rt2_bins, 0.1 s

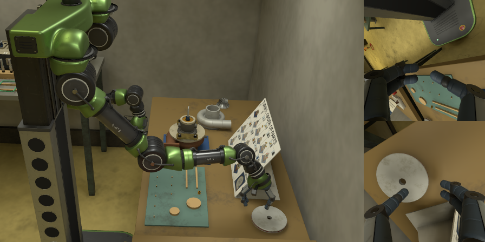R 727 -162 59, 4 -2 -100, -94 33 -4, 64, tips 0 -42 146, 12 40 147, -12 40 146. L 213 133 98, -15 -57 -81, 49 66 -56, 21, tips 0 19 129, 12 -18 131, -12 -19 130. Base. Camera 390 -1363 1184, 2 85 -53, 100 0 4

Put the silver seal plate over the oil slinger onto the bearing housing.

0 129 127 128 128 128 128 124 128 128 128 128 128 128 128 128 128 128 128 128 128 128 128 213 128 128 128 128 128 128 128 128 128 128 128 128
